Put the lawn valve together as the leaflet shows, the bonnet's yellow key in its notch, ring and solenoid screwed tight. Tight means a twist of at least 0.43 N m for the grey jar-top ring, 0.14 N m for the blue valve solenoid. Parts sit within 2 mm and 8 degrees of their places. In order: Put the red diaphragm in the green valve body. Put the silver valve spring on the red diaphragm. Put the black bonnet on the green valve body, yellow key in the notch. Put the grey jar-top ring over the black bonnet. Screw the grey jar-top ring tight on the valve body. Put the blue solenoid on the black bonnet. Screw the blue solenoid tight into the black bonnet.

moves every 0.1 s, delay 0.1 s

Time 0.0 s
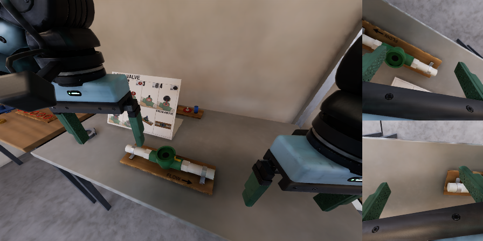C536 R542556270500600500400500506110e610538274 L464546292500600501400500506110e395525284 E503536

hold
R500498500 L500498500
R500492500e501491498 L500492499e502496501
R500484500e501483497 L500484499e502488500
R500478499501500500500e501477496 L500478500501500500500e501479497
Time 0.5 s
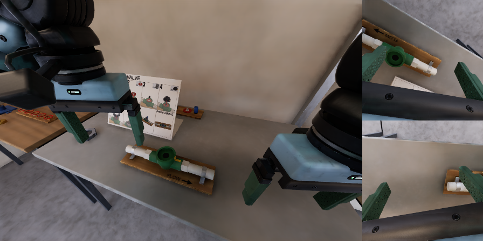C536 R542556270500600501400500506110e610539274 L464545293500600501400500506110e395527285 E503536

R500474499e499476497 L500474500e501475496
R500474500e499477497 L500473499e501474496
R500476500e500477497 L500476500e500476496
R500481500e501480496 L500481500e500480497
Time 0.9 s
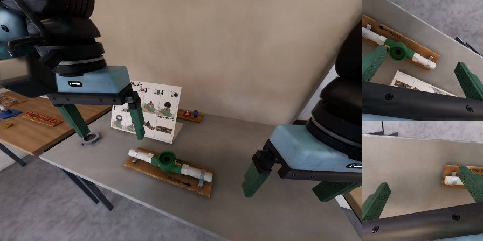C536 R542554272500600501400500505110e610537275 L464543295500600502400500506110e396526286 E503536

R500481500e501480496 L500480500e500480497
R500479500e500479496 L500478500e500478496
R500478500e500479496 L500479500e500479496
R500481500e500481496 L500482500e500482497
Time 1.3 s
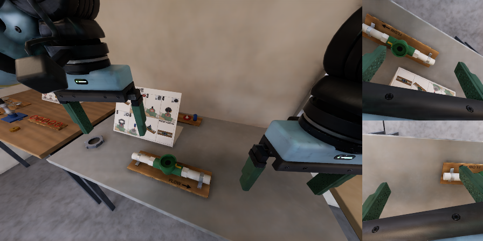C536 R542554275500600501400500506110e610537276 L464543298500600502400500505110e396525287 E503536

R500483500e500482496 L500483500e500482497
R500485501e501484495 L500485501e500485497
R500491501e502487494 L500492501499500500500e500490498
R500498501499500500500 L500498501
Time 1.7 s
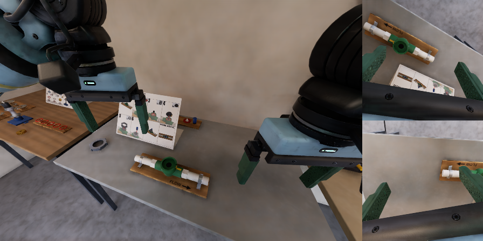C536 R542557279500600501400500506110e611539278 L464547302500600501400500506110e397527290 E503536

L500501501
hold
hold
hold
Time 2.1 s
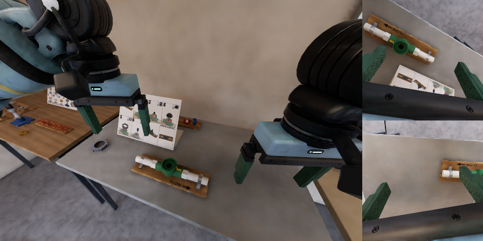C536 R542558280500600500400500505110e611540278 L464548303500600501400500506110e397528290 E503536

hold
B501502497
L500500500 B503505493
B504509488
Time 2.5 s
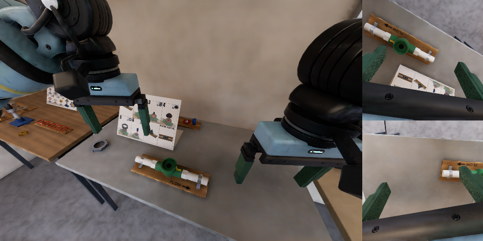C536 R542558280500600500400500505110e611540278 L464548303500600501400500506110e396528290 E503536

B506512484
B507516480
B509519476
B510521472
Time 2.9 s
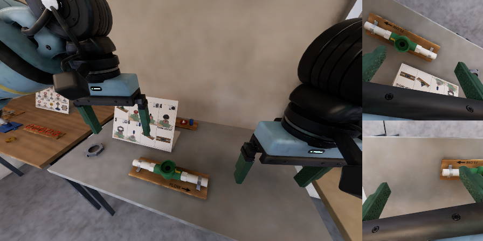C536 R542558280500600500400500505110e611540278 L464548303500600501400500506110e397528289 E503536

B512523469
B513526466
B514529463
R499500500 B515531459
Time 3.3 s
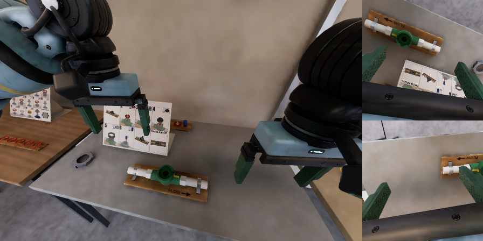C536 R542558280500600500400500505110e611540279 L464548303500600501400500506110e397528288 E503536

B516532457
B517534455
B518535453
B519536451
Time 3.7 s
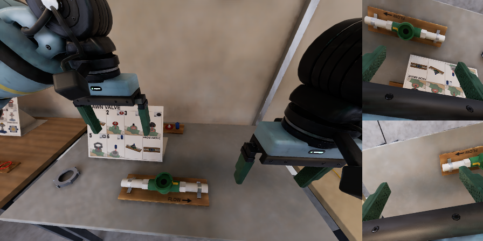C536 R542558280500600500400500505110e611540279 L464548303500600501400500506110e397528287 E503536

B520537450
B520538449
B519539449
B519539449
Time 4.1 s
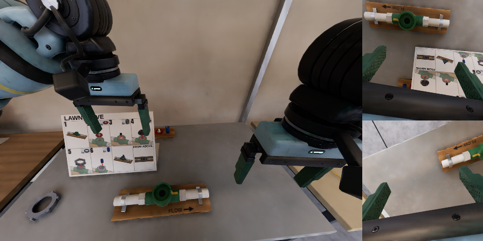C536 R542558280500600500400500505110e612539279 L464548303500600501400500506110e397528287 E503536

B520538449
B519537451
B519536452
B518535452
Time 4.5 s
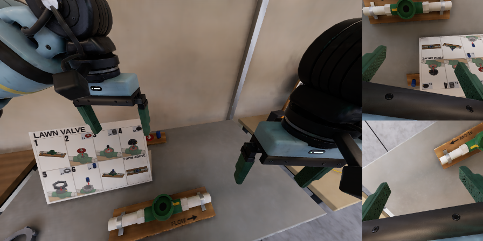C536 R542558280500600500400500505110e612539279 L464548303500600501400500506110e397528287 E503536

B517534454
B516533457
B515531460
B515528462
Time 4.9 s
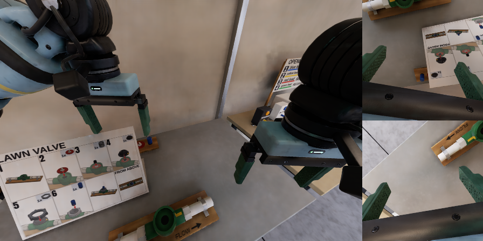C536 R542558280500600500400500505110e611539278 L464548303500600501400500506110e397528290 E503536

B513526465
B512524469
B510521473
B509518476
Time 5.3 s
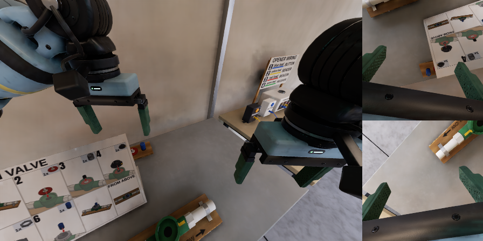C536 R542558280500600500400500505110e611539278 L464548303500600501400500506110e397528288 E503536

B507515480
B505512484
B504508489
B503505493
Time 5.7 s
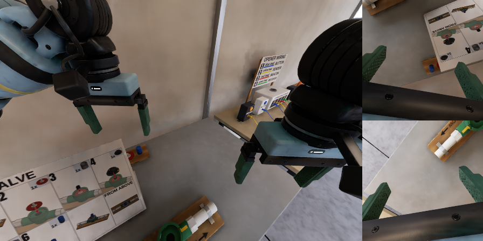C536 R542558280500600500400500505110e611539278 L464548303500600501400500506110e397528289 E503536

hold
hold
hold
hold
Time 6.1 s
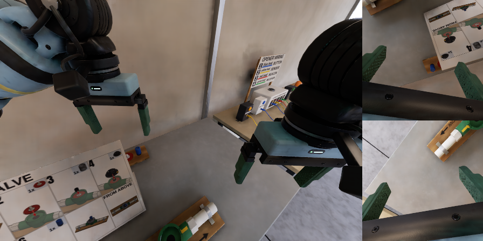C536 R542558280500600500400500505110e611539278 L464548303500600501400500506110e397528290 E503536

hold
hold
E506509
E523532
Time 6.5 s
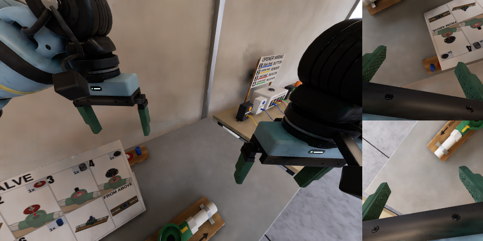C536 R542558280500600500400500506110e611539278 L464548303500600501400500506110e397528290 E503536

E545562
E562585
E564589
E551572
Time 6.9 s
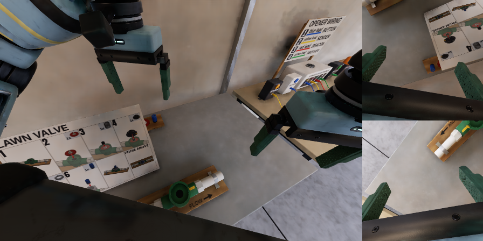C551 R552552274500600500403500524110e619534259 L479542311500600501403500524110e410522311 E514551

hold
hold
hold
hold
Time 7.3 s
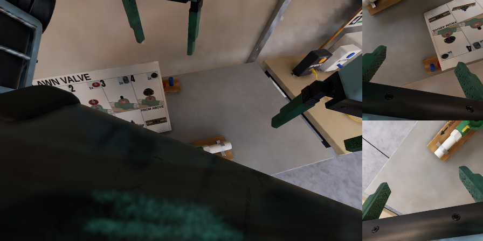C562 R557549270500600500407500537110e622530245 L491538316500600501407500537110e423519326 E522562

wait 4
L501501501499499500500
L503502504498497501500e501496500
L505504507497494502500e501494500
L507505510497491502500e501492499
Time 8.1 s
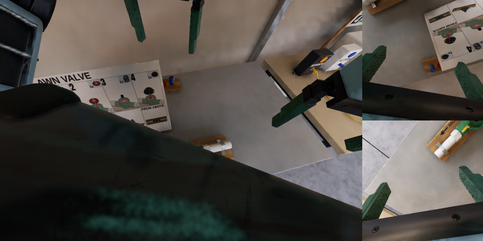C562 R557549270500600500407500537110e622530245 L491539317499600499407500536110e423518326 E522562

Re501499499 L507507515496489502500e501490498
L507509519496486502500e502488497
L506510523496483503500e502486496
L505509528497481502500e502483495
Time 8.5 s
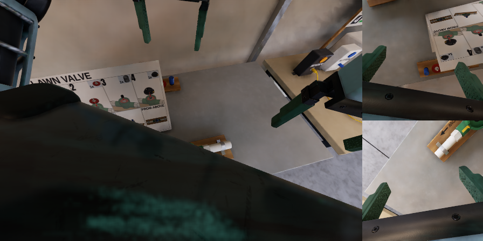C562 R557549270500600500407500537110e622530245 L494542323497600493402498519110e424515325 E522562

L502511533498480502500e501485495
L498509537500479501500e500485495
L494508540502477501500e499485494
L490506542503477501500e499486494
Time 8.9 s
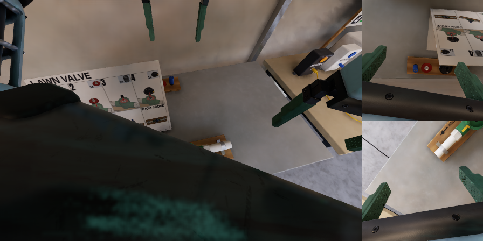C562 R557549270500600501407500537110e622529245 L495546337496599489401495489110e424508323 E522562

L487504541504478501500e500486494
L484501540505480500500e499486494
L482499537505482500500e498489494
L483497532505484499500e498490495
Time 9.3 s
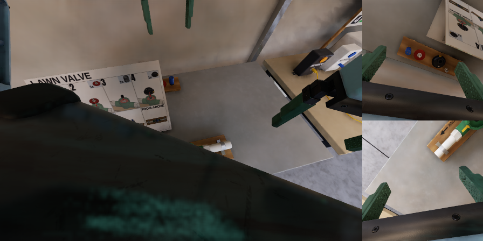C562 R557549270500600500407500537110e622530245 L489548356498600493410495457110e424502320 E522562

L485497526505487500500e498492495
L488497519504491500500e499494497
L493499511502495500500e499497498
L497498505
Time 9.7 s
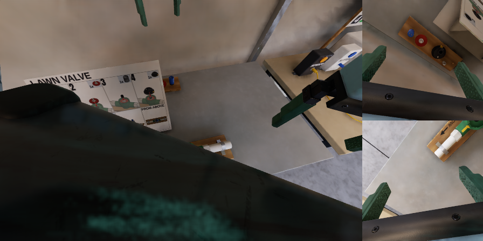C562 R557549270500600500407500537110e622529245 L482547367500600499420499440110e424498319 E522562

hold
hold
hold
hold
L494511504501500500485
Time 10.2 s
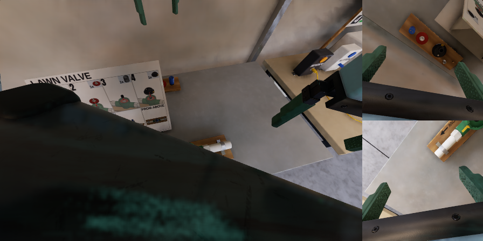C562 R557549270500600500407500537110e622530245 L482547369500600500421500439110e424498318 E522562

L489524510501499500462
L484534514
L482540516500500500461
L484543514
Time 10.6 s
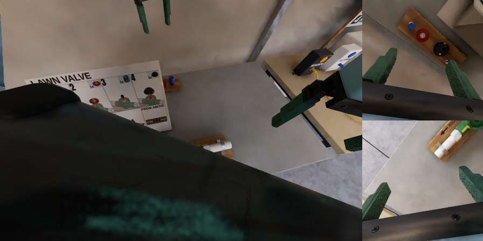C562 R557549270500600500407500537110e622530245 L476560374500600500421500438064e420505321 E522562

L487545512500500500480e494519506
L491546509e498517506
L494547506500499500494
L497548503
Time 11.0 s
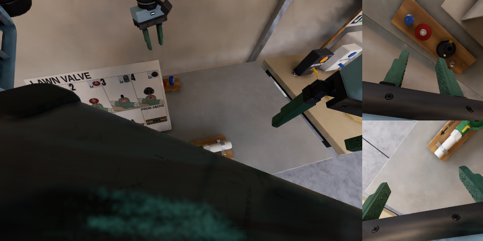C562 R557549270500600500407500537110e622529245 L471577378500600500421500438038e418511323 E522562

L499549501501500500495
L500548500
L500545501500500500497
L500536501
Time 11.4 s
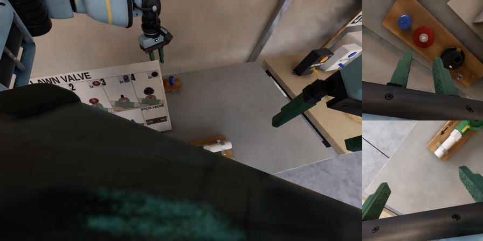C562 R557549270500600500407500537110e622529245 L471598378500600500421500438030e418520325 E522562

L500526500e505510503
L500513500
hold
hold
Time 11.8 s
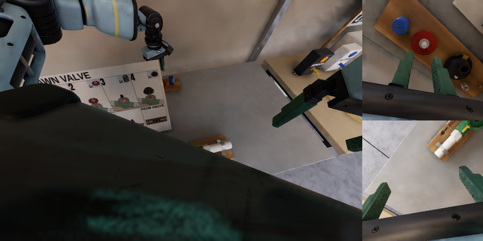C562 R557548269500600500407500537110e622529245 L471607378500600500421500438030e420525327 E522562

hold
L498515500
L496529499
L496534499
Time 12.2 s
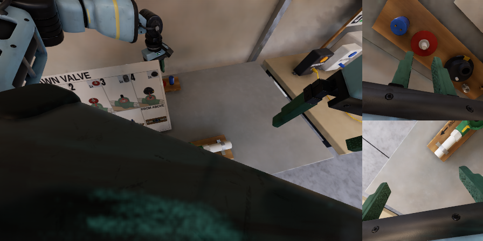C562 R557548269500600500407500537110e622529245 L470612378500600500421500438030e420526327 E522562

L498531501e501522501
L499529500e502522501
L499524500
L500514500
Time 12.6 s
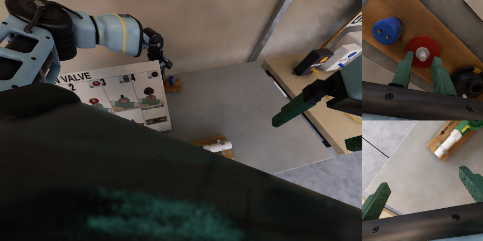C562 R557549270500600500407500537110e622529245 L469625378500600500421500438030e421536328 E522562

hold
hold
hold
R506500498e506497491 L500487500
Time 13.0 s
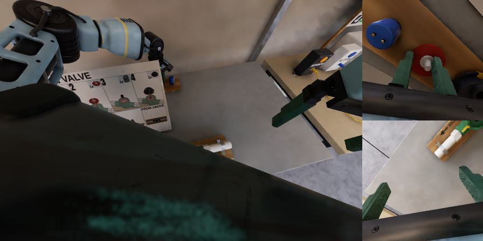C562 R557549270500600500407500537110e622529245 L469627378500600500421500439030e422538328 E522562

R512500496e511493482 L500472500
R513500495e510492481 L500460500
R511500496e508496485 L499460499
R506500498e505498491 L495479499
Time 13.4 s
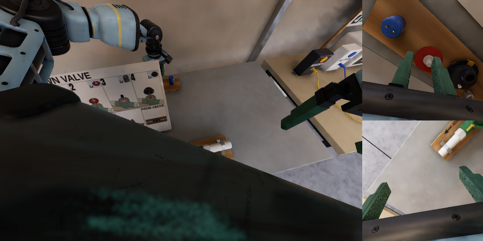C562 R562549268500600501407500537110e625528240 L469615378500600501421501438030e419532328 E522562

Re501500498 L492504498
L493509499
hold
hold
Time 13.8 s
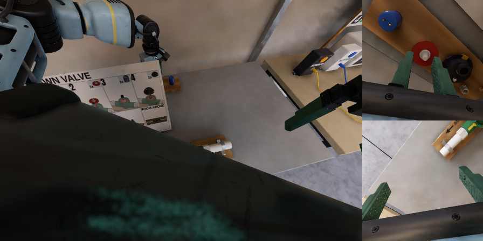C563 R563549268500600500407500537110e626527237 L467614377500600500421500438030e417530326 E522562

hold
hold
L491506505
L483513509
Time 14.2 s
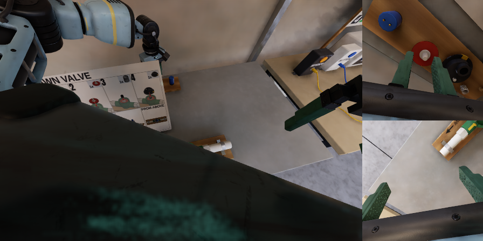C562 R563549268500600500407500537110e626527238 L467614378500600500421500439030e416530326 E522562

R500500500 L487521506
L495525502
L500525500
L500521501
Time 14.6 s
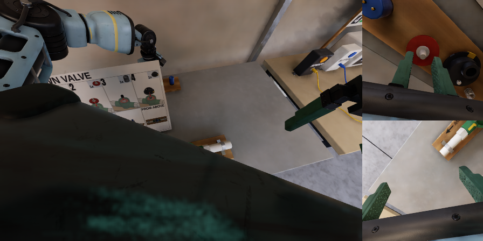C562 R563549268500600500407500537110e626527237 L462623380500600500421500438030e416535327 E522562

L500512500
hold
hold
L500500500
L500500500500499500470
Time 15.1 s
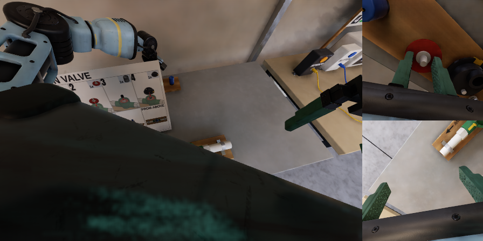C562 R563549268500600501407500537110e626527237 L462627380500600500421500439030e417538327 E522562

hold
L500500500
hold
hold
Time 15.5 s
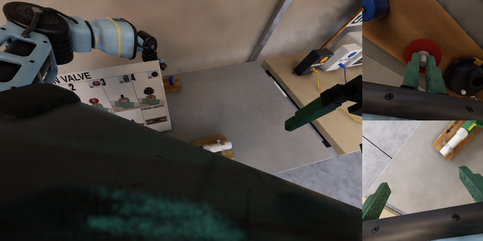C562 R563549268500600500407500537110e626527237 L462627380500600500422500438011e417538327 E522562

R503500499e502495494
R505500499499500500500e503494492 L500498500
L500485500
L501469500
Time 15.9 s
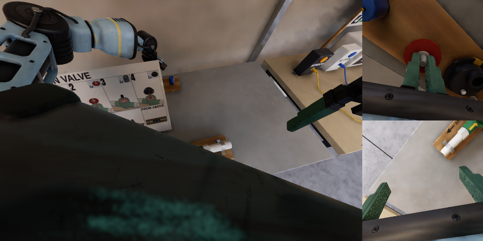C562 R564549267500600500407500537110e627525236 L462627380500600500422500438011e417538327 E522562

L504456500
L509453498e499473498
L525464495
L542478493
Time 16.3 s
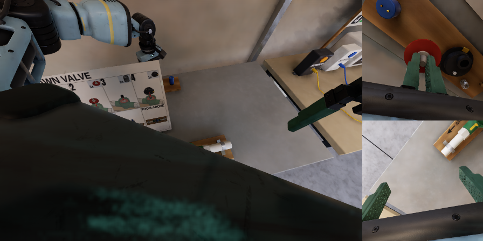C562 R564549267500600500407500537110e627525235 L464610379500600500422501438011e415529326 E522562

R501500500 L551489491
L552494488500501500500
L550497482
L548497476
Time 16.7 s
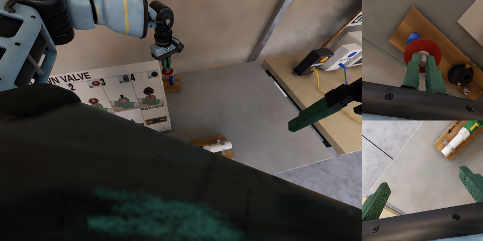C562 R564549267500600500407500537110e627525235 L484604375500600500421500438011e428526328 E522562

L543497468e523491499
L537497462
L529498457
L524499453500500500500
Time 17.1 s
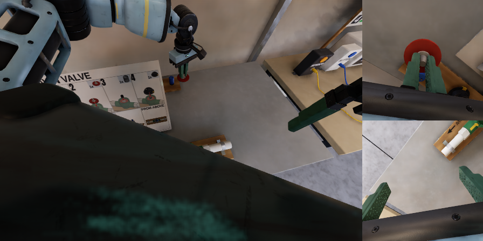C562 R564549267500600500407500537110e627525235 L504603360500600500421500438011e439522328 E522562

L519499451
L516500449
L512500448e508488497
L510501448500500500500e510487496
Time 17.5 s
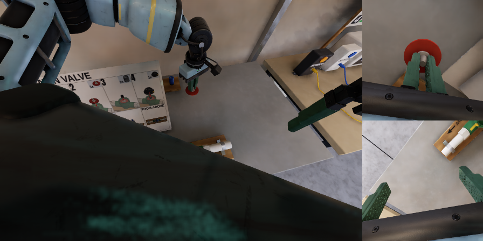C562 R564549267500600500407500537110e627525235 L511602341500600501421500438011e441519327 E522562

L506501447e511489497
L503501447e509490496
L499503447e511492496
L496503448500500500500e511492496
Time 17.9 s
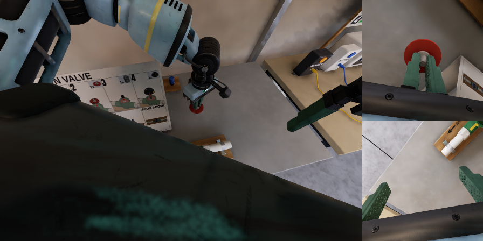C562 R564549268500600500407500537110e627526235 L514604318500600501421500438011e446514325 E522562

L492503448e512490495
L489503448
L486505449500500500500
L486504451
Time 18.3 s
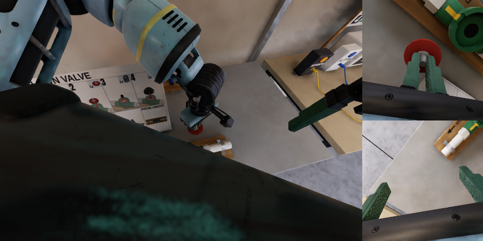C562 R564549267500600500407500537110e627525235 L510605292500600501421500438011e453509323 E522562

L489503460
L492503471
L495502485
L498500495
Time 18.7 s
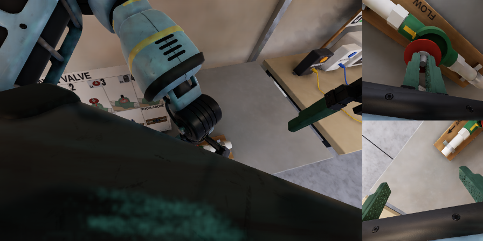C562 R564549267500600500407500537110e627525235 L505606277500600501421500438011e458509321 E522562

hold
hold
L499508499e504503500
L497515499e507508500
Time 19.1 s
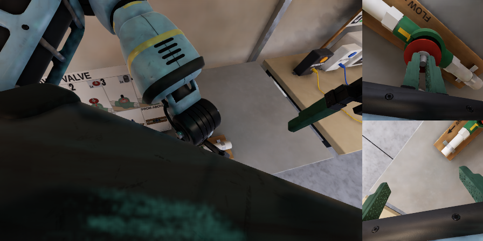C562 R564549267500600500407500537110e627525235 L505607276500600500421500438011e459510321 E522562

L497515499e507509500
L499512500
L500511500
L501508500
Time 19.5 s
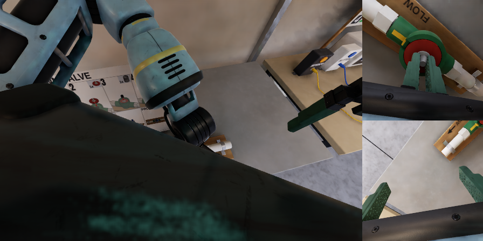C562 R564549267500600500407500537110e627526235 L504612275500600500421500438011e461513321 E522562

L500505500
hold
hold
L500501500500500500519
hold
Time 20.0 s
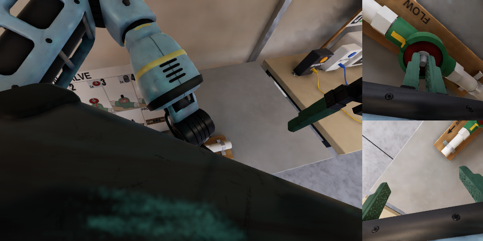C562 R564549267500600500407500537110e627525235 L504614275500600500421500438011e462514322 E522562

hold
hold
L500492501
L500477501
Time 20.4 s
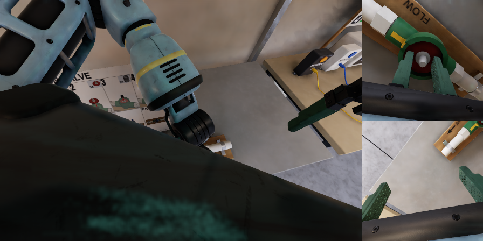C562 R564549267500600500407500537110e627525235 L504614275500600500421500438030e461514322 E522562

L503471511
L508476528e478484500
L513485542e478494503
L515494549e482503505
